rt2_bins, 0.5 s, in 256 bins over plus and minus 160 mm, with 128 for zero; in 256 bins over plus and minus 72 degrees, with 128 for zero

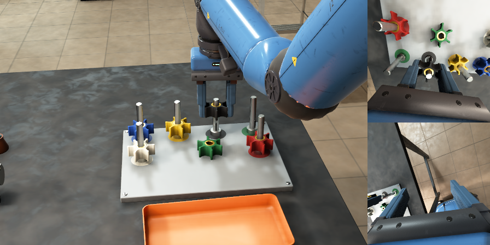R 583 -37 171, 32 11 -94, -25 -95 -20, 94. L 625 265 71, 0 0 -100, 22 98 0, 44. Camera -226 497 571, 84 -16 -52, -21 -98 -3

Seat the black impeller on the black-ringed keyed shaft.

0 128 128 128 128 128 128 0 128 128 119 128 128 128 163
